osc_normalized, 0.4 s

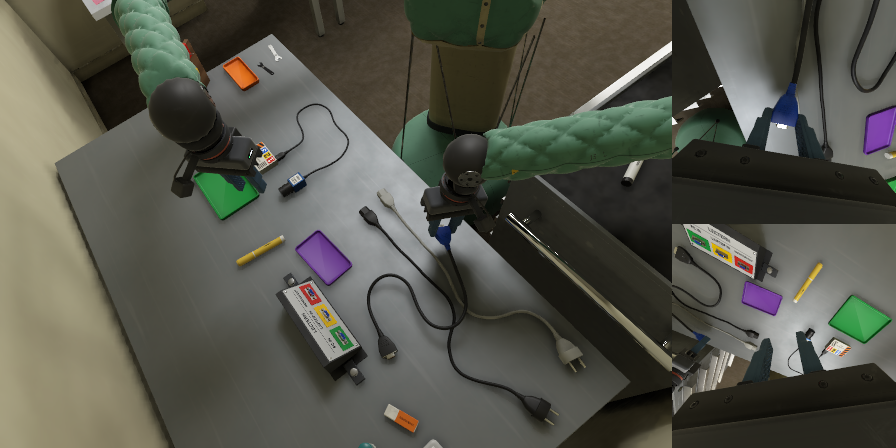R 811 -249 263, -8 10 -99, 9 -99 -10, 34. L 703 86 61, 16 -12 -98, 52 -83 19, 33. Camera 1122 140 885, -39 -29 -87, -35 93 -16

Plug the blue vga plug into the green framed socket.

[0.034, 0.608, -0.064, 0.249, 0.189, 0.221, 0.38, 0.057, -0.006, 0.161, -0.248, -0.264, -0.268, 0.58]
